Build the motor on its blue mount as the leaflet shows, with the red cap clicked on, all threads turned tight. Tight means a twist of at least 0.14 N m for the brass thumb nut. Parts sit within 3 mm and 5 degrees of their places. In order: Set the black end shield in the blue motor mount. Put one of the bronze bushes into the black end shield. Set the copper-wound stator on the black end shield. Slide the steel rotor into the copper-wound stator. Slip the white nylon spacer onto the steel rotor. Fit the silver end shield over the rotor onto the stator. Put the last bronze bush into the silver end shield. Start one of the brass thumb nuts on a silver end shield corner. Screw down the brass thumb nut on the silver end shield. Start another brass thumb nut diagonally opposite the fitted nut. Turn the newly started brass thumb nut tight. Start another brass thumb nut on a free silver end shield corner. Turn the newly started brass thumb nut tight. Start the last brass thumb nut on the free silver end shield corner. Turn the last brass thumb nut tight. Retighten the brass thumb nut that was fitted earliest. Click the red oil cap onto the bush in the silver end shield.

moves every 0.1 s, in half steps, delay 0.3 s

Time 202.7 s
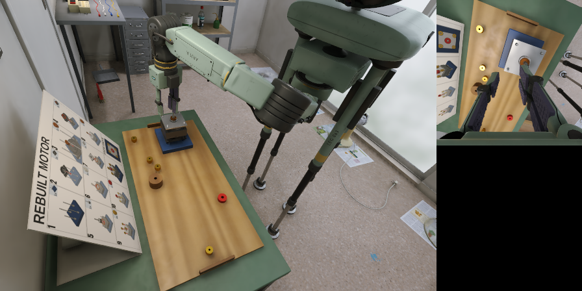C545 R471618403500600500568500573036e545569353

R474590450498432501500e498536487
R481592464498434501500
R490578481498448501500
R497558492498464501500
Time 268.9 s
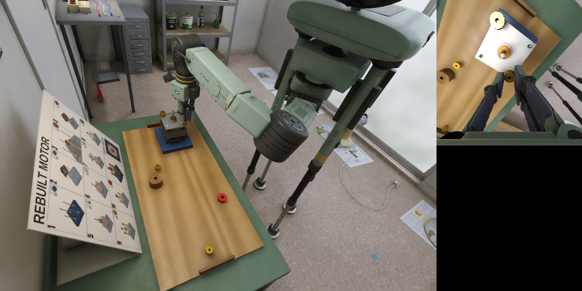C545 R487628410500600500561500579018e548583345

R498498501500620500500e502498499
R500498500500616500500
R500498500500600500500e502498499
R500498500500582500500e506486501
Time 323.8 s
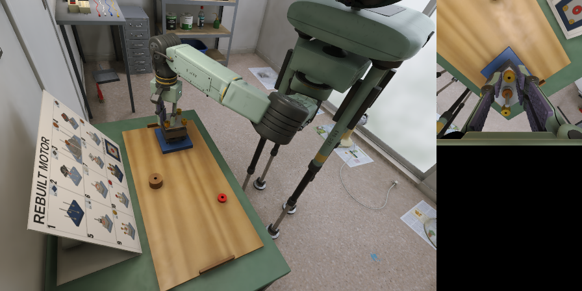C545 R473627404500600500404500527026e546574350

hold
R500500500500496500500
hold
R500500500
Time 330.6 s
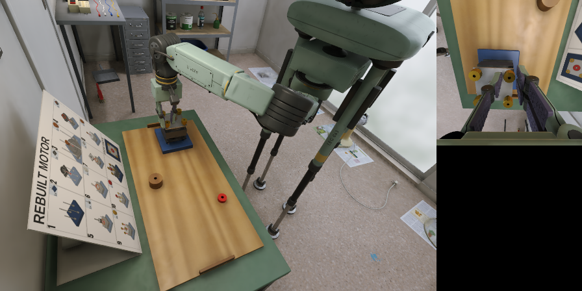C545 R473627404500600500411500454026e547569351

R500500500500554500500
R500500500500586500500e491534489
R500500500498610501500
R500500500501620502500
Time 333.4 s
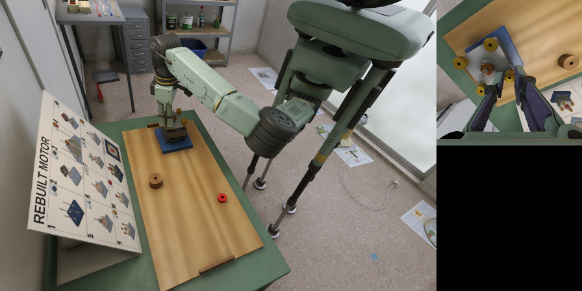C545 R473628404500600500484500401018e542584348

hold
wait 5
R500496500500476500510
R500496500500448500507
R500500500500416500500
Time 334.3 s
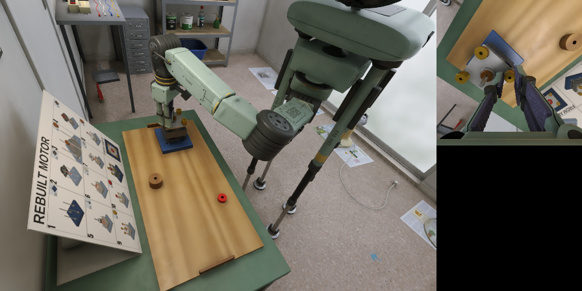C545 R473628404500600500462500407018e541586348

R499502498500390500500e511468502
R499500498500378500500
R500498500500376500500
R500500500500378500500
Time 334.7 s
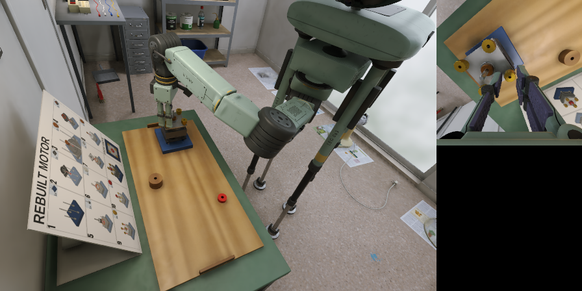C545 R473627404500600500496500400026e542584348

R500500500500376500500
R500500500500380500500e504490502
R500500500500378500500
R499500498500378500500e502502499
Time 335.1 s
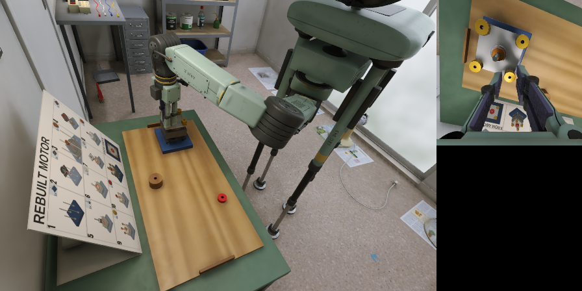C545 R473627404500600500576500435026e544576350

R499500498500378500500e502502499
R500500500501376502500e502500499
R500500500500378500500e502500499
R500498500500376500500e499504498
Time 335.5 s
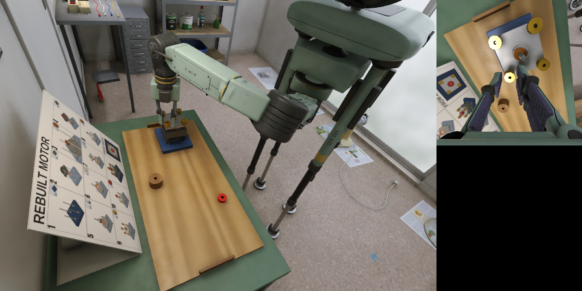C545 R473627403500600500598500518026e545573350

R500500500500378500500e499506498
R502500499500378500500e503496501
R502502499500376500500e500500500
R500500500500374500500e501494502
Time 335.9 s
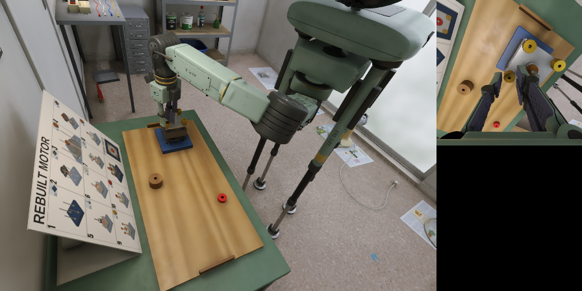C545 R473627404500600500547500588026e545574350

R501500502500376500500e497504499
R500500500500378500500e500498500
R500500500500376500500e500500500
R500500500500378500500e500500500
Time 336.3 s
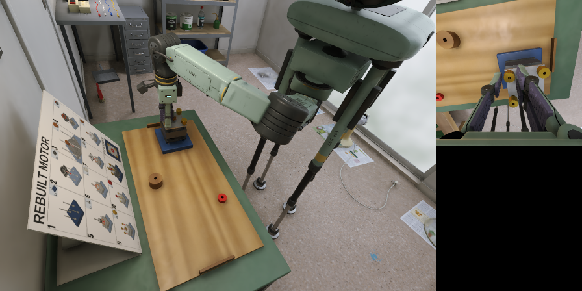C545 R473627403500600500460500592026e546574350

R501500502500376500500e499506498
R500500500500376500500e500500500
R500500500500384500500
R500500500500428500500
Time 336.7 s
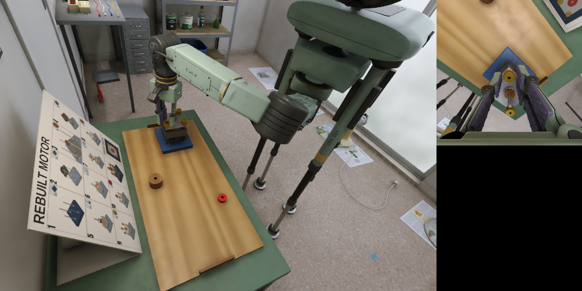C545 R473627404500600500404500527026e546574350

R500498500500472500500
R500500500
hold
hold
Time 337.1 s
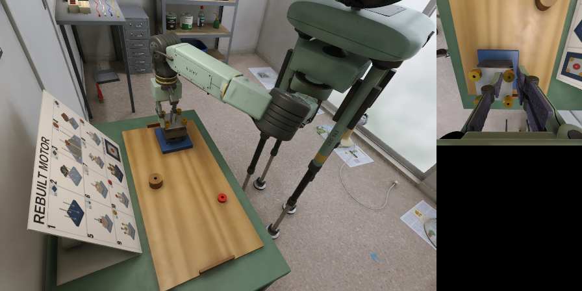C545 R473627404500600500412499453026e546572351

hold
R500502500
hold
hold
hold
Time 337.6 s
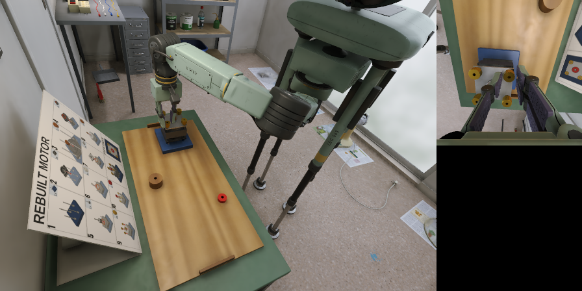C545 R473627404500600500413500451026e546571351

R502500499500524500486
R502500499500552500500
R500500500500582500500e492532491
R498500501500602500500
R500500500500612500500
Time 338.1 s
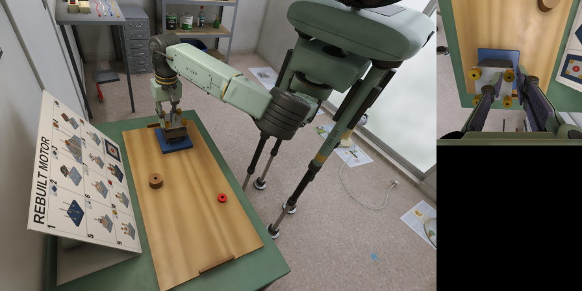C545 R473627404500600500410500457025e546572351

R500500500500612500500
R500500500500614500504
R500500500500616500500
R500500500500616500500e494514499
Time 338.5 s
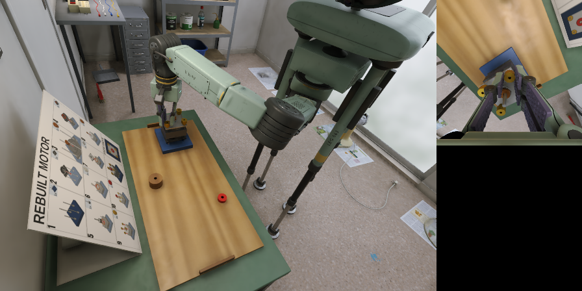C545 R473627403500600500403500523018e544578349

R500500500500612500500e499506498
R500500500500612500500
R500500500500616500500e498500501
R500500500500614500500e501492502
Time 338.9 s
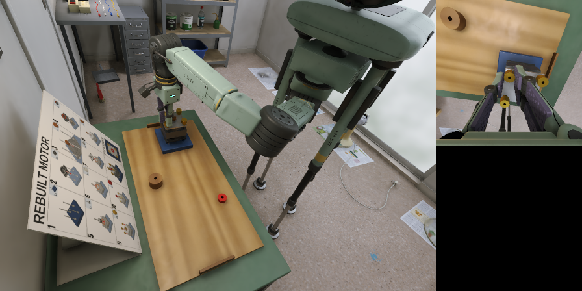C545 R473627403500600500453500588018e543583348

R500500500500614500500
R500500500500614500500e498500501
R500500500499614498500e501492502
R500500500499616498500
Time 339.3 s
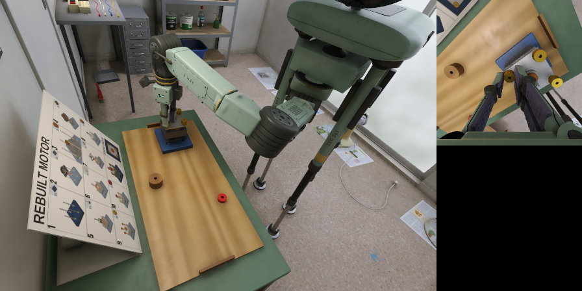C545 R473627403499600500532500595018e543583348

R500500500500614500500e498500501
R500500500500614500500e503494501
R500500500500616500500
R500500500500612500500e498500501
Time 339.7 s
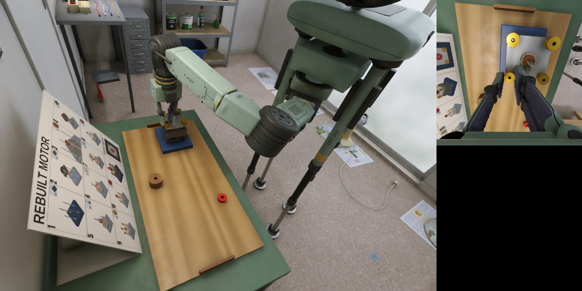C545 R473627404500600500592500540018e542584348

R500500500500614500500e501492502
R500500500500614500500
R500500500500614500500e498500501
R500500500500614500500e501492502
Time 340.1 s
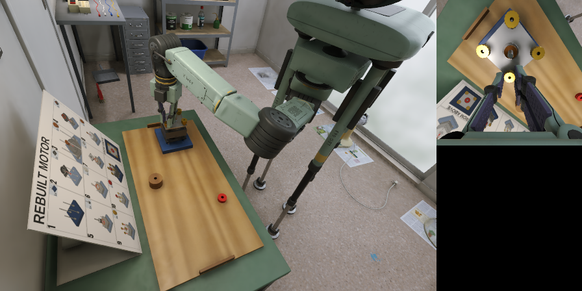C545 R473627404500600500591500459018e542584348

R500500500498612501500
R500500500498614501500
R500500500500608500500
R500500500500570500500
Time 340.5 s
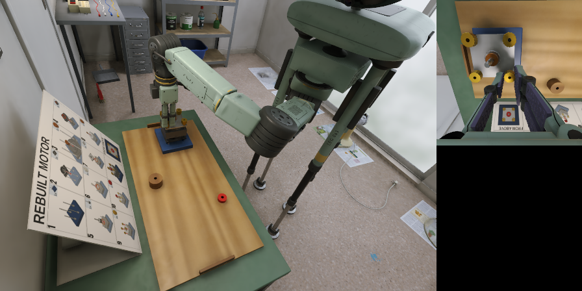C545 R473627404500600500532500405018e543583348

hold
hold
hold
R499500498500476500510
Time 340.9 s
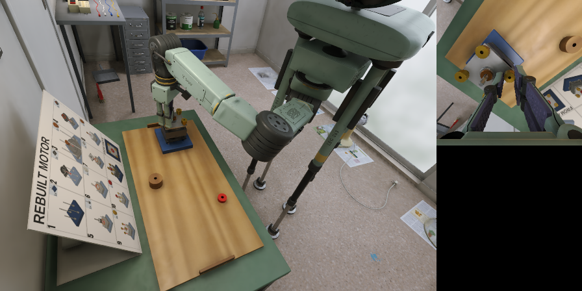C545 R473628404500600500463500407018e541587348

R499500498500448500507
R500500500500418500500
R498498501500398500500
R500498500500390500500
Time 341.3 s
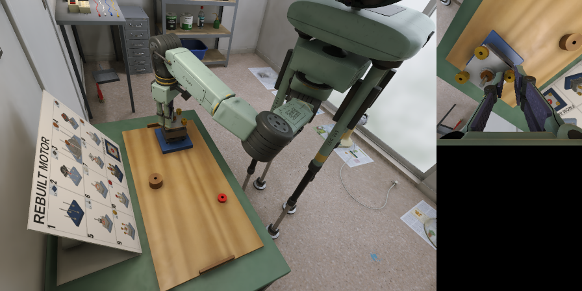C545 R473628404500600500467500406020e541587348

R500500500500386500500
R500500500500386500500
R500500500500386500500
R500500500501388502500
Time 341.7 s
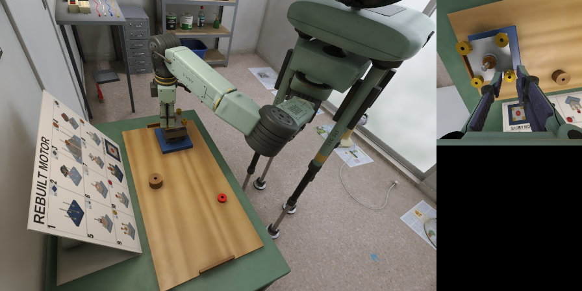C545 R473627404500600500524500403026e543582349

R500500500501386502500
R499500498500386500500e504488502
R499500498500386500500
R500500500500386500500e500502500
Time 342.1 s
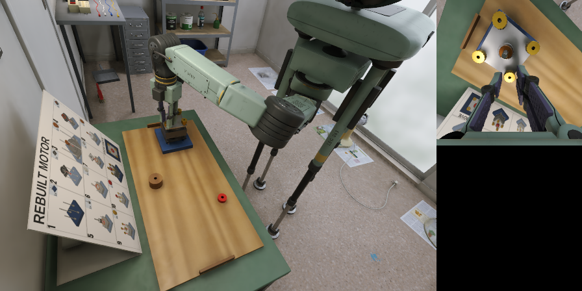C545 R473627404500600500587500451026e545576350

R500498500500388500500e499506498
R500500500500386500500e502502499
R500500500500388500500e501504497
R502500499500386500500
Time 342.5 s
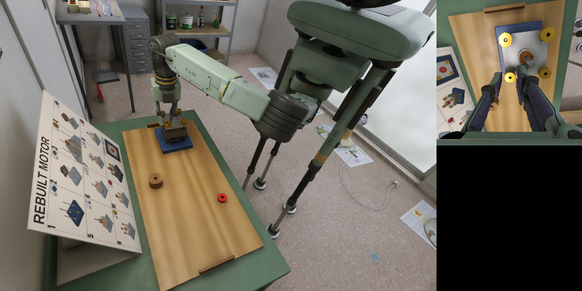C545 R473627403500600500591500541026e545573350

R500500500500388500500e501504497
R500500500500388500500e501504497
R500500500500388500500e499506498
R502500499500386500500e502502499
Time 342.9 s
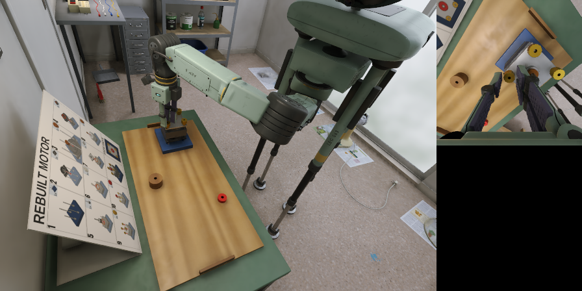C545 R473627404500600500541500591026e545573350

R500500500500388500500
R500500500500388500500e500500500
R500500500500388500500e499502498
R501502502500386500500e499504498
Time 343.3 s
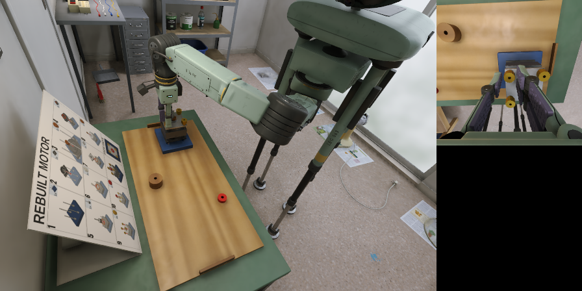C545 R473627403500600500452500588026e545574350

R500500500500396500500e500500500
R500500500500432500500
R500500500500474500500
hold
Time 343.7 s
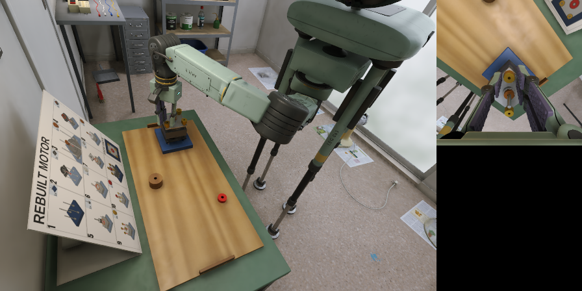C545 R473628403500600500406500534026e546574350

hold
R500498500500500500474
hold
R500500500
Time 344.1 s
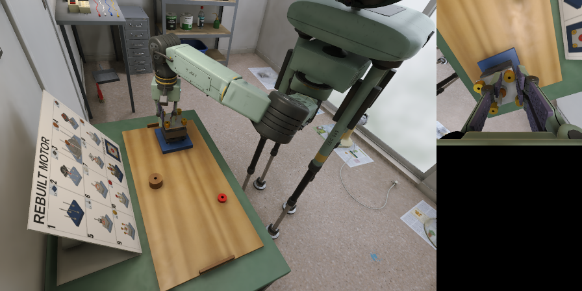C545 R473628404500600500400500494026e546573350

hold
hold
hold
hold
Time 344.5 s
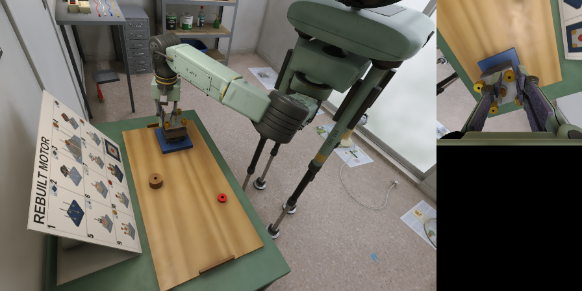C545 R473627404500600500400500494025e546573350

hold
R500500500500508500500
R500500500500548500500
R500500500500590500500e490534492
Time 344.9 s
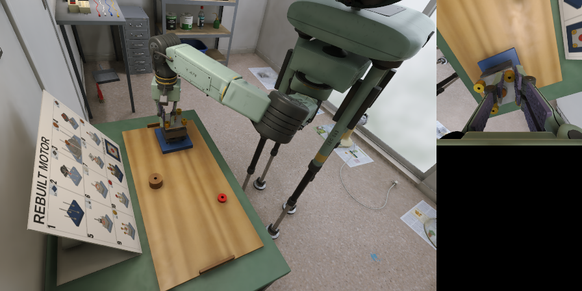C545 R473627404500600500400500494019e546573350

R499500498500612500500
R499500498500616500500
R499500498500616500500
R499500498500618500500
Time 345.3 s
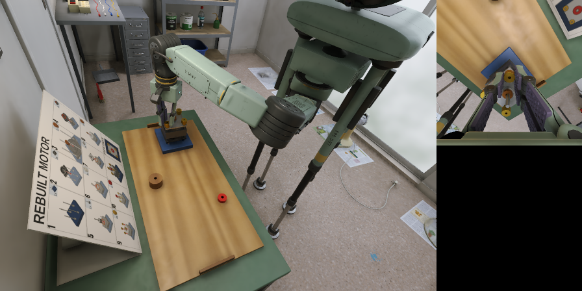C545 R473627404500600500407500537018e545577349

R500500500500618500500e497508499
R500500500500616500500e500500500
R499500498500616500500
R499500498500614500500e500498500
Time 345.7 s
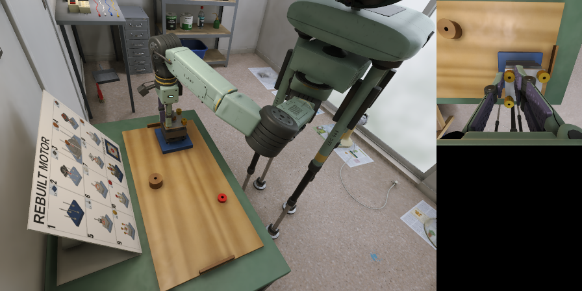C545 R473628403500600500457500590018e543583348

R499500498500616500500e503492501
R500500500500618500500
R500498500500614500500e501494502
R500498500500616500500
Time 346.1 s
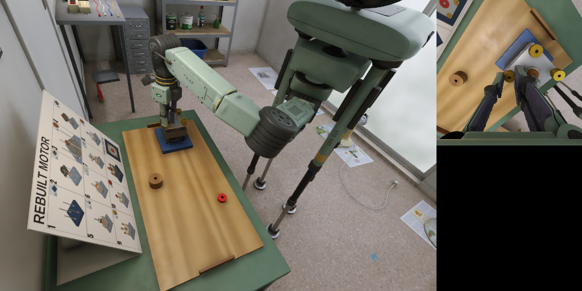C545 R473628403500600500538500592018e542584348

R500498500500616500500
R500498500500616500500e500498500
R500498500500600500500e504484502
R500500500500582500500
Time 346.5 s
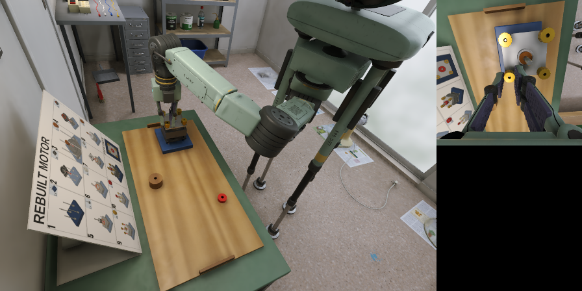C545 R473628404500600500598500522018e543583348

R500500500500572500500
R500500500500572500500e500498500
R500500500500572500500e504484502
R500500500500572500500
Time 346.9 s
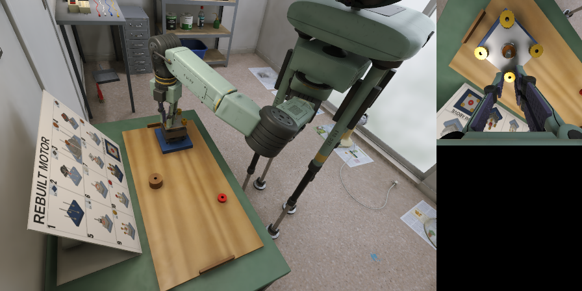C545 R473627404500600500590500456019e543583348

R499500498500572500500
R497500499500572500500
R498500501498570501500e501494502
R498500501499572503500e506484501
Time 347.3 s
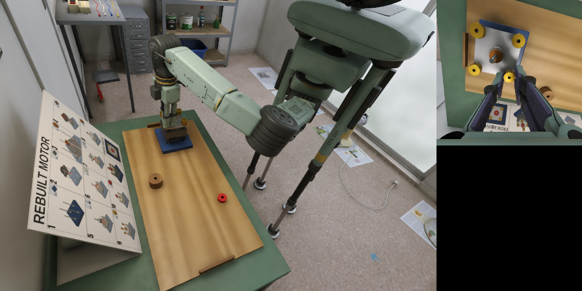C545 R473627404500600500556500417019e543583348

R499500498501574502500
R499500498500568500500
R499500498500542500500
hold
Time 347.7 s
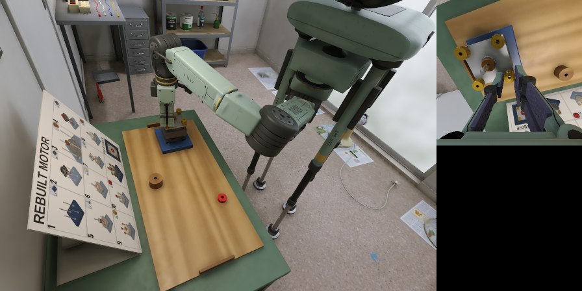C545 R473627404500600500514500401019e543583348

hold
hold
R499500498498500501510
R499500498498500501508
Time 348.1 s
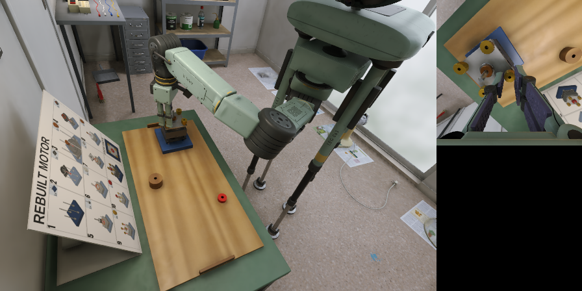C545 R473627404500600501482501402018e542585348

hold
hold
hold
hold
R501486502500476500500
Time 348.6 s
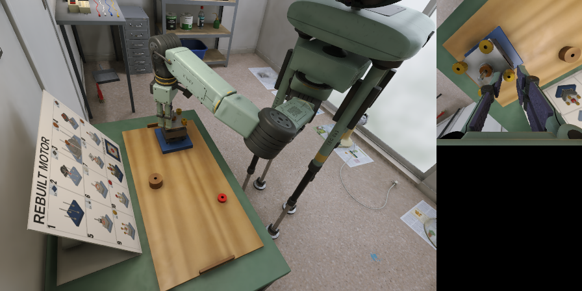C545 R473627403499600500482500402026e542585348

R499472506500450500500
R495470511500424500500
R492476517502408499500
R490480521502400499500e495456522
R489482524500398500500
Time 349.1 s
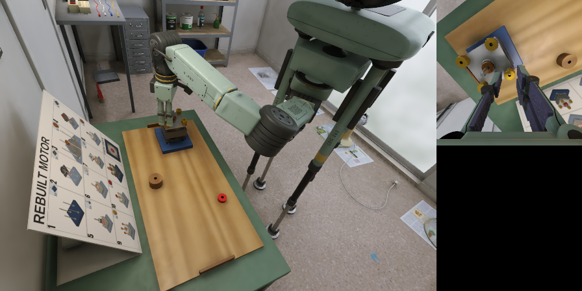C545 R473625404499600500499500400026e542582349

R489482527500396500500
R488484525500398500500e484486520
R488486525500396500500e482492519
R489492527500400500500e482498517
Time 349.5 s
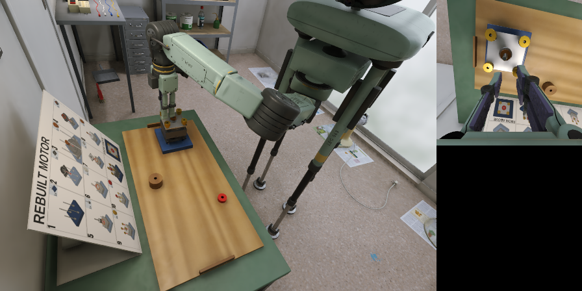C545 R471620408500600500565500424026e541573353

R489498527500398500500e482500517
R489508524500398500500e485498514
R492520517500398500500e487508506
R495526511500402500500e493512500
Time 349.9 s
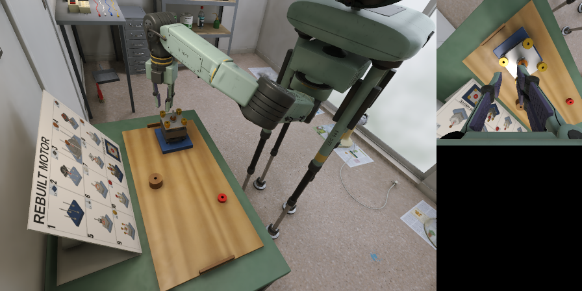C545 R468617414500600500599500488026e538570358

R498532504501422502500e498508497
R498530501500450500500
R500528500500474500500
R500526500
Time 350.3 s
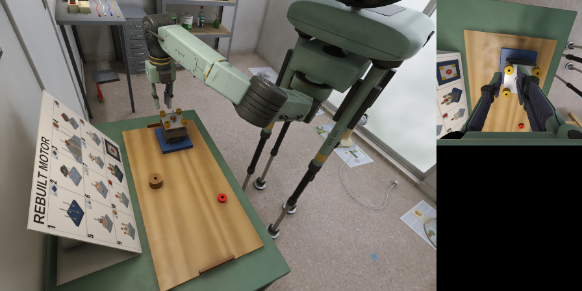C545 R466621417501600500581499558026e535571360

R500516500
hold
hold
R500500500500500500473
